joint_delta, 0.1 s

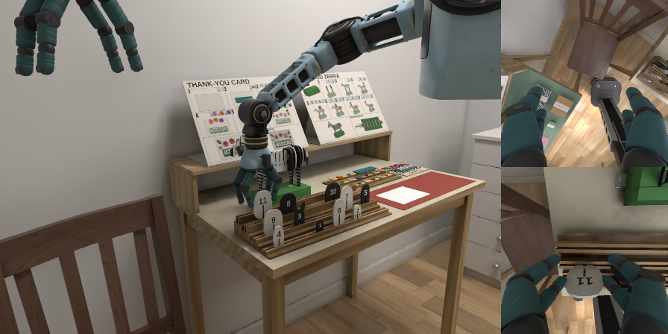R joints 83 27 -118 80 -91 58 -4, 495 -141 108, 0 0 -100, -50 -86 0, 66, tips 19 -41 131, 19 41 131, -19 35 131, -19 -35 131. L joints 120 57 -107 89 -74 99 -59, 498 321 446, 0 0 -100, 0 -100 0, 112, tips 19 66 131, 19 -66 131, -19 -66 131, -19 66 131. Torso joints 847. Base. Camera 107 634 427, 45 -85 -26, -89 -45 -4

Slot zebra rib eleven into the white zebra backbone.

R557575512560521542324501t500500500m500492499r500508499 L500500500500500500501500 B500500500
